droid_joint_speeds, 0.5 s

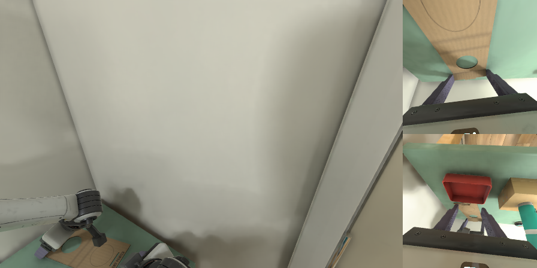R joints 16 -4 -48 107 3 -75 9, 445 135 58, 52 49 -70, -68 73 0, 69. L joints 89 26 -126 74 -121 76 -53, 599 355 20, 30 61 -74, -90 44 0, 99. Torso joints 373. Base. Camera 160 -15 571, 87 -15 -46, -16 -99 0

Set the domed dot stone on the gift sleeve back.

[0.00, 0.00, 0.00, 0.00, 0.00, 0.00, 0.00, 0.46, -0.13, -0.11, 0.01, -0.04, -0.27, 0.22, 0.17, 0.11, 0.002, 0.000, 0.000, 0.000]
